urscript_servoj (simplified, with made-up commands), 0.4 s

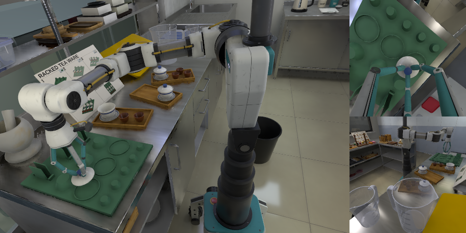R joints 87 -3 -84 80 83 -96 0, 562 188 927, 0 0 -100, 13 99 0, 17, tips 0 -14 199, 13 8 199, -14 8 199. Torso joints 337. Base. Camera 147 618 1475, 13 -80 -59, -99 -10 -9
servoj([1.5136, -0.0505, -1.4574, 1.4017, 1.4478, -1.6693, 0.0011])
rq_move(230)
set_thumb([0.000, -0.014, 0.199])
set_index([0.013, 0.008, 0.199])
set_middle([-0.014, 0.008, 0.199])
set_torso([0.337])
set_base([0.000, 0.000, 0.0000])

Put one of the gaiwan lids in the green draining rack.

servoj([1.5025, -0.0821, -1.4677, 1.3813, 1.4352, -1.6570, 0.0096])
rq_move(251)
set_thumb([0.000, -0.005, 0.196])
set_index([-0.001, 0.000, 0.193])
set_middle([0.000, 0.000, 0.194])
set_base([0.000, 0.000, 0.0003])
